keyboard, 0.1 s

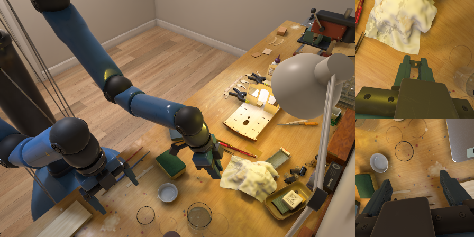R -172 575 285, 25 96 -9, -72 12 -68, 94. L 107 639 386, 39 91 -12, -28 0 -96, 19. Camera 709, -2 72 70, 100 2 0

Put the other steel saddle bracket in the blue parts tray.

L> a10 r1 w22 x4
